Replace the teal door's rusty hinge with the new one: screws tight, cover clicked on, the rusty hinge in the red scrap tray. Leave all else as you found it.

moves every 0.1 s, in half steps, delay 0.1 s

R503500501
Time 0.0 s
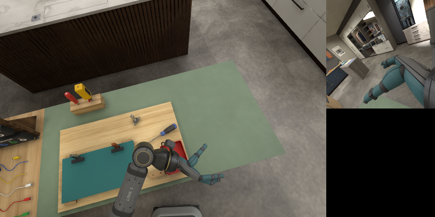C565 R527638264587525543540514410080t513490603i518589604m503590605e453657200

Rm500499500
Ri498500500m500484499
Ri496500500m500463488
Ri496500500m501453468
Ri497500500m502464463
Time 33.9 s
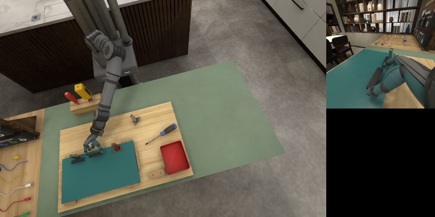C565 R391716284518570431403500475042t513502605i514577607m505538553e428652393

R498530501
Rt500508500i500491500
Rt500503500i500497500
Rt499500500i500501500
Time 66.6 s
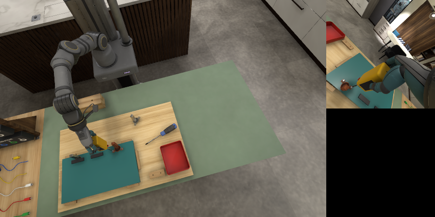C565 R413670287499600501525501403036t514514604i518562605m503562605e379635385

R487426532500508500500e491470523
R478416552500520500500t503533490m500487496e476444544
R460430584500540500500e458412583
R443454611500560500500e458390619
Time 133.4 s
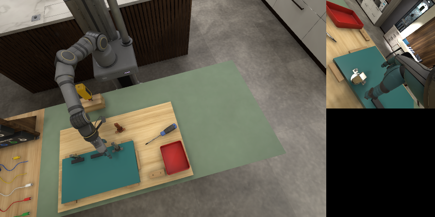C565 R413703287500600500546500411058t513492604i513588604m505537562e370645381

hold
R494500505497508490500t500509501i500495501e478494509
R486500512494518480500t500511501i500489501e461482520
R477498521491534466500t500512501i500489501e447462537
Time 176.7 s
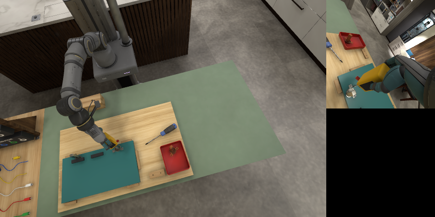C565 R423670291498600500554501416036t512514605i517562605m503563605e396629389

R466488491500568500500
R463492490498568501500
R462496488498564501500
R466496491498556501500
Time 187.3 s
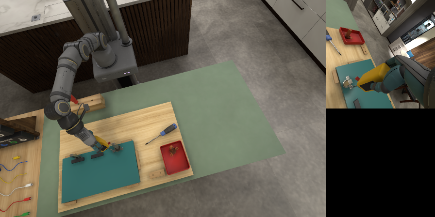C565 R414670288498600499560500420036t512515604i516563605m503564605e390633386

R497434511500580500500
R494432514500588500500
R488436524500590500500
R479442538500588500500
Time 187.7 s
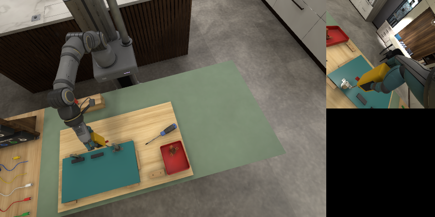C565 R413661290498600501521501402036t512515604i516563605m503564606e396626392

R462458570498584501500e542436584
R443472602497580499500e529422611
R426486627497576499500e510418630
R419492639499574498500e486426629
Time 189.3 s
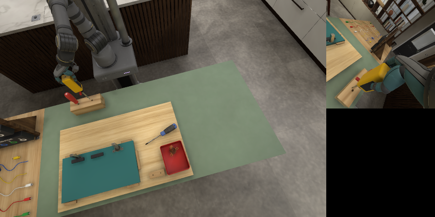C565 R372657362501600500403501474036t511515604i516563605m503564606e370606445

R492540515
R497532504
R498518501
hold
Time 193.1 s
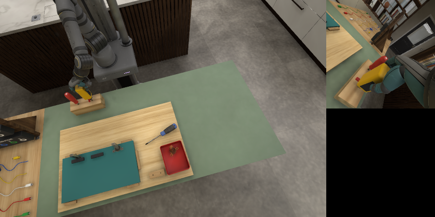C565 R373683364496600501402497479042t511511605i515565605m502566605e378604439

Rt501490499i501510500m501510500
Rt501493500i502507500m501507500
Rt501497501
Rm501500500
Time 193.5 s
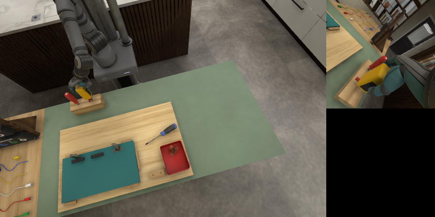C565 R373683364496600501402497479057t512504605i517574605m503574606e378604439

Rt500501500
Rt500501500
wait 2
R499482498t500494500i500507500m500506500e487502505
R499464498m500507500e478502509
R499442498
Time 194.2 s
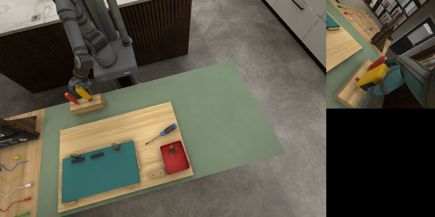C565 R373681363496600501402497479065t512500605i518579606m503578606e377604440

R500430500
R500434500
R500448500
R499468498
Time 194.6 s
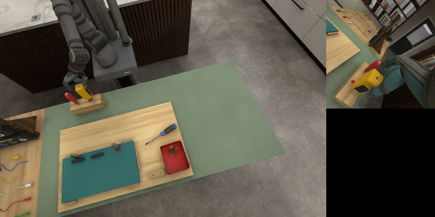C565 R373671364496600501402497479069t512498605i518580605m503581606e373605442

R499484498
hold
hold
hold
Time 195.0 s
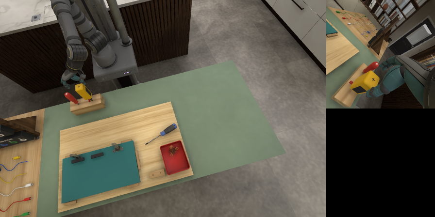C565 R373669364496600501402497479069t512498605i518580605m503581606e373605443

hold
Rt500499500i499502500m500495499
Rt500496500i498504500m500477493
Rt500493499i496507499m501464478
Rt500493499i496506499m501465465
Ri497504499m501478466
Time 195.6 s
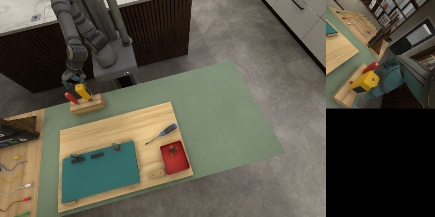C565 R373669364496600501402497479062t512493604i515587605m505551592e373605443

Rt501497499m500492479
Rm500498494
Rt500499500m501499496
hold
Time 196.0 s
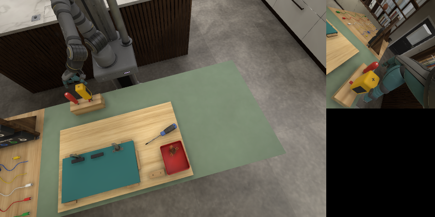C565 R373669364496600501402497479060t513490603i513589604m504537565e373605443

hold
R501510477495498494500m500500499
R506522452488498486500
R510540416479496477500
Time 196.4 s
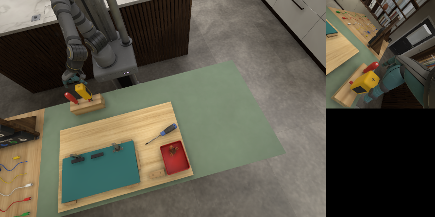C565 R373669362498600500402498479060t512489603i513589604m505536562e374605442

R514556389471496470500
R517566369462498466500
R520574361457500466500
R521576358451504471500
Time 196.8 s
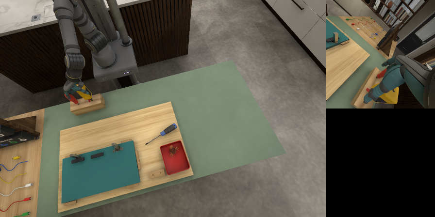C565 R376678346513598486403510477060t512489603i513589604m505536562e385604432

R522580357445506477500
R523582359439508482500
R527586362435508489500
R529584370434508494500
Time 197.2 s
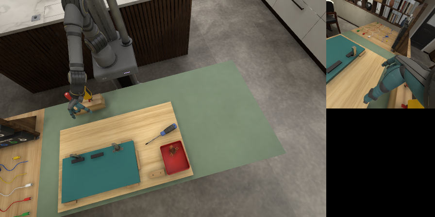C565 R380690323523588459404515477060t512489603i513589604m505536562e400609418

R532582380435506500500
R532572393437504504500
R533562404440500507500
R530552419452498507500
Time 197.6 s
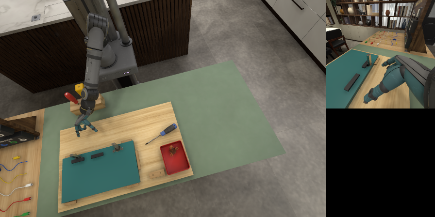C565 R384702304521570432403508477060t512489603i513589604m505536562e426631405

R524548433464498505500
R518542452
R510534468
hold
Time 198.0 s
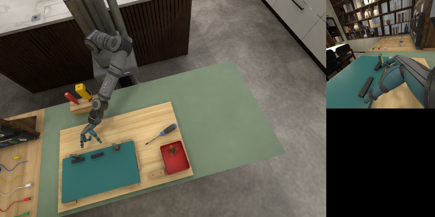C565 R388709294520557420403501476060t512489603i513589604m505536562e436652402

R501510493
hold
hold
hold
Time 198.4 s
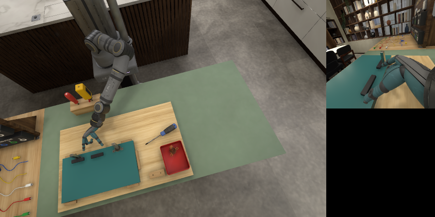C565 R388711292520556420403500476060t512489603i513589604m505536562e436654401

R502514483498498501500
R505528470498496501500
R508540460
R506542461500496500500
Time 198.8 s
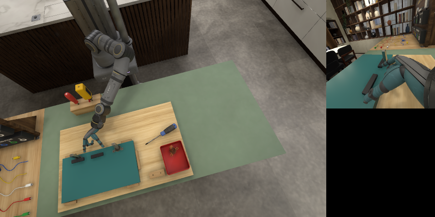C565 R389714289521556420403500474060t512489603i513589604m505536562e435658399

R506538468500496500500
R504534478
hold
hold
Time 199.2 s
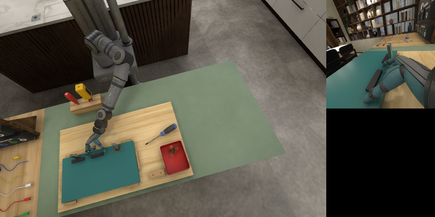C565 R390720285522556420404500473060t512489603i513589604m505536562e433663396

R499504498
hold
Rt500503501i500493502
Rt500508501i500487501
Rt500511501i500486501
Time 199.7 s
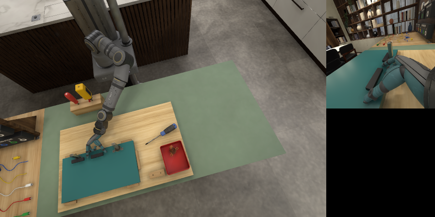C565 R390720284522556420404500473058t513490603i513585605m505536562e433663396

Rt500512501i500495500
Rt499505500i500496500
Rt499501500
Rt499506501i500490501m500500499
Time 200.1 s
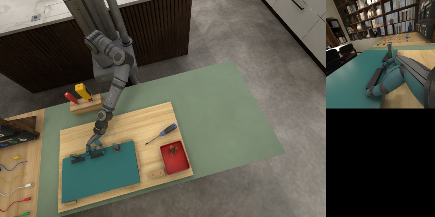C565 R390720285522556420404500473045t514499604i513576605m505536562e433663396

Rt499513501i500485500m500500497
Rt499518501i500482499
R499496498m500500497
R499490498t500518500i501483499m500500497
R499482498
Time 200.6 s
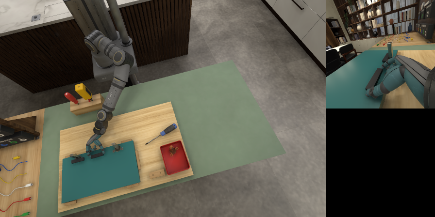C565 R390719284522556420404499473043t513500605i512574605m505537558e433663396

R499474498m500500497
R498474501
R498480501
R498486501m500500498
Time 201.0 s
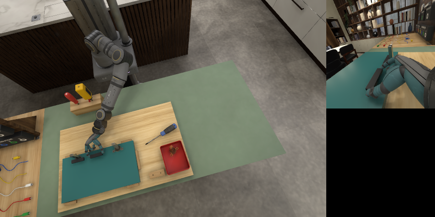C565 R390716284522556420404500473043t513500605i513574606m505537555e433660396

hold
hold
Rm500501499
hold
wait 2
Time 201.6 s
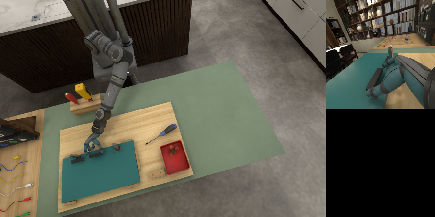C565 R390715284522556420404500473043t513500605i513574606m505537553e433659396

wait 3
R500476500498502501500
R501450502496504500500
R511422503496506500500
R526412507494506501500
R555424514496506502500
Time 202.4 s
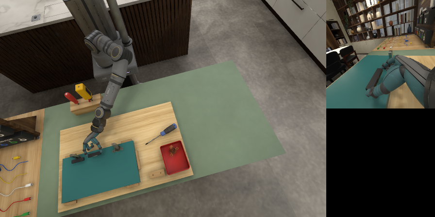C565 R391708285521554419403499475043t513500605i513574606m505537553e433653398

R585446521
R611468526
R623484528
R611498526
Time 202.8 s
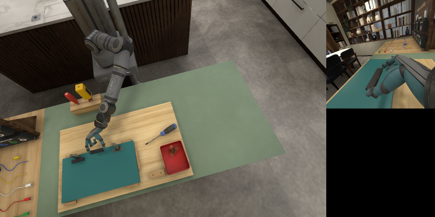C565 R404699288519553417403498477043t513500605i513574606m505537553e438650406

R588508522
R557522513
R531536507
R511548503e514546506
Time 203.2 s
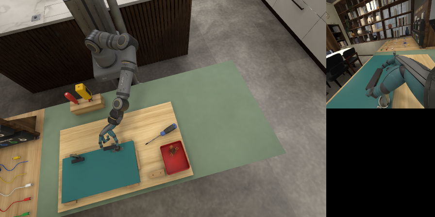C565 R418701291518553417403498477043t513500605i513574606m505537553e442653411

R504554503e513550502
R501560502t502518500m500500499e512558501
R498562501
R497554499
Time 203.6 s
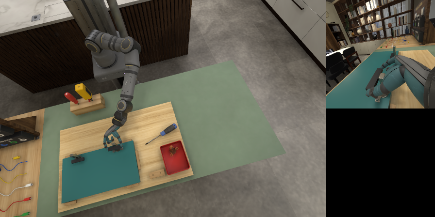C565 R418710292518553417403498477043t514500605i513574606m505538553e443661411

R497540499
R498524501
hold
R498504501
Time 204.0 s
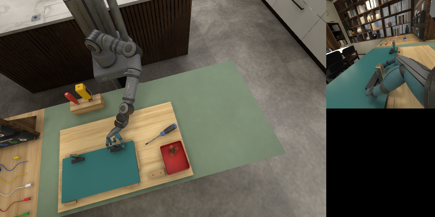C565 R418715292519553417403498477043t514500605i513574606m505537552e444665410

hold
hold
R496506500498496501500t500517500i501484499
R494512501496492500500t499515500i500486499
R494516501t499514501i500487500
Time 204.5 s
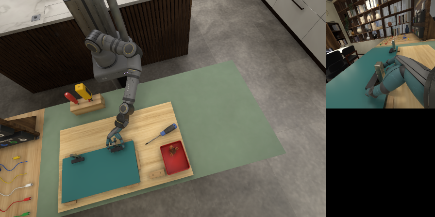C565 R418716292519553417403497476043t514500605i513574606m505537552e444666411

R496514500t500513501
R496512500498498501500i501488500
R497510499
Rt500512501
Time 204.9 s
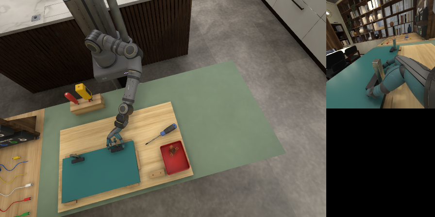C565 R418718292521552417404497473043t514500605i512574606m505537552e444669411

Rt500509501i500491500
Rt500503500i500497500
Rt500499500i500501500
Rt500499500i500501500
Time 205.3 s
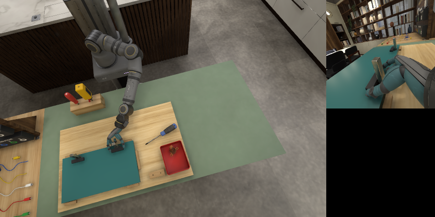C565 R418719292521551417404496473045t514499605i512575605m505537552e444670411

Rt500498500i500502500
R498500501t500498500i500502500
Rt500495500i500507500m500500502
Rt499493499i500511499m500500505
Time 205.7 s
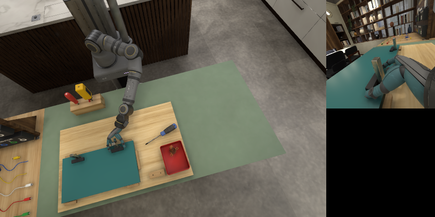C565 R418719292521551417404496473050t514495605i512579606m505537553e444670411

Ri500509499m500498506
Ri501505499m500499506
Rm500500505
hold
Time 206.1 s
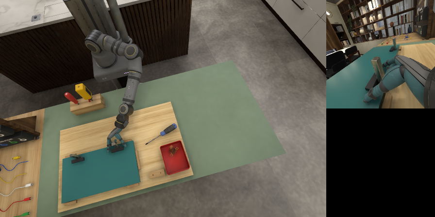C565 R418719292521551417404496473059t513490603i513588604m505536560e444670411

R497498499m500500502
R497490499i500501500
R497480499m500500501
R498478496
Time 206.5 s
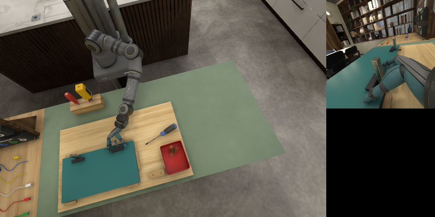C565 R418718292521551417404497473060t513490603i513588604m505536562e444669411

R500482496
R500488496
hold
hold
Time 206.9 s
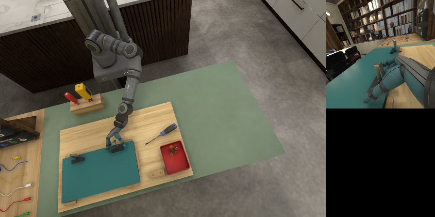C565 R418716291521551417404496473060t513490603i513588604m505537562e444667411

Rt500502501i500497501
Rt500507501i500491501
Rt500512501i500488501
Rt500511501i500490500
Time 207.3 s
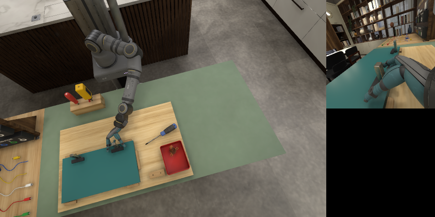C565 R418715291521551417404496473050t513495604i513579607m505537562e444667411

Rt500509500
Rt500506499i500494499
Rt500503498i500491499
Rt500507499i500496500
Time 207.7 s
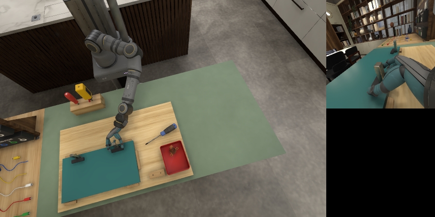C565 R418715291521551417404496473035t513505605i513569605m505537562e444667411

Rt500509500i500495500
Rt500503500i500496500
Ri500498500
Rt500499500
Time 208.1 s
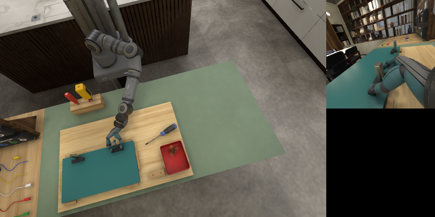C565 R418715291521551417404496473027t513511605i513565605m505537562e444667411

Rt500505500i500496500m500500499
Rt500502500i499500500m500500501
Rt500503500i500498500m499500500
Ri500502500m500500501
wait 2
R497504499
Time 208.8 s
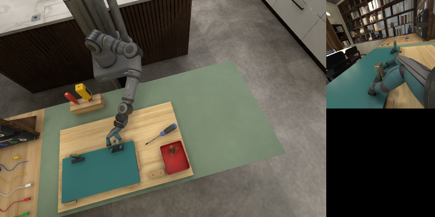C565 R418715291521551417404496473024t513514605i513565605m505536563e444667411

R497508499
R499510498
R498510496
R500512496
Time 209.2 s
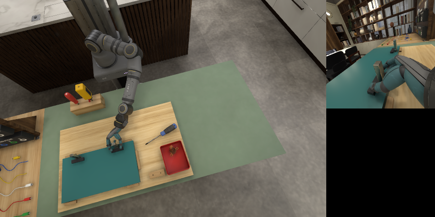C565 R418716291521551417404497473024t514514605i513565605m505536563e444668411

R499516494
R501518493t497500500m500500499
R502522490
R502524490t495500500i499500500
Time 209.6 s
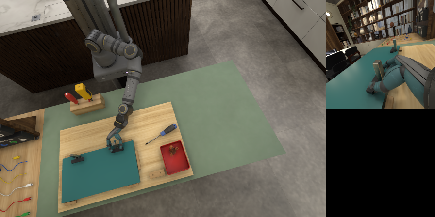C565 R418717291521551417404496473024t517514605i514564605m505537562e444669411

R502524490t493500500m500500501
Rm500500501
Rt491500499
R503516492t490499499
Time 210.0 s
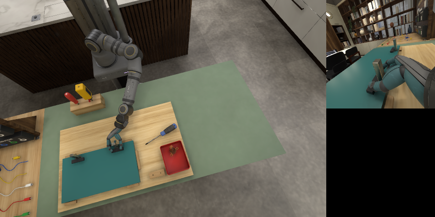C565 R418718291521550416404496473023t518514605i515564605m505536562e444670410

R502508495t488499499
R501502497i497500500
R499496498t487500499
R498492501t486500499i496500500
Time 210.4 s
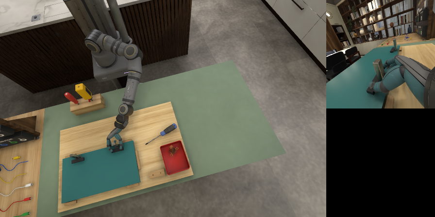C565 R418717291521551416404496474024t516514604i514565605m505536562e444670411

R499490503i496500500
R498490501t488500499i498500500
Rt490497499i501503500
Rt492489500i501508500
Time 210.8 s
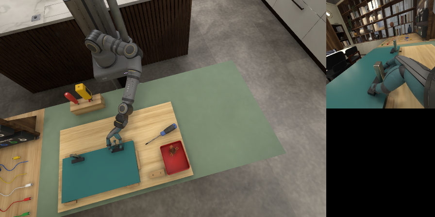C565 R418716291521551417404497473024t508514604i511566605m505536562e444667411

Rt494481499i501513500
Rt496474497i501516500
R502502499t498470492i501517498
Rt501478492i501511498
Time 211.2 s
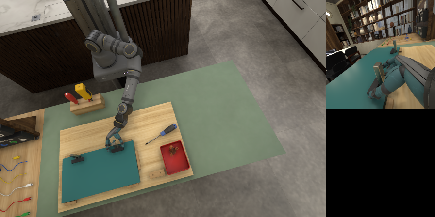C565 R418716291521551417404497473057t504490602i513584605m505536563e444667411

Rt506495500
Rt506506504
R497502499t505508505
R497512499
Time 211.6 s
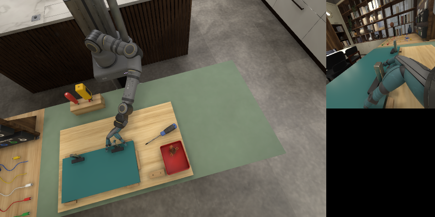C565 R418716291521551417404496473063t511487602i513589604m505536563e444667411

R497522499t502503501
R497524499
R499520498
R500512500
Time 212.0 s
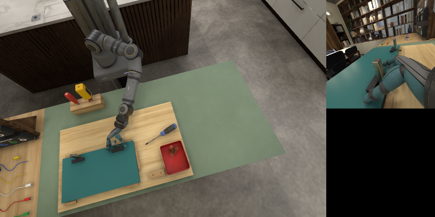C565 R418719291521551417404496473060t513490603i513589604m505536563e444670411

hold
R500502500
Rt500508501i500497501
Rt500513501i500492501
Rt500514501i500489501
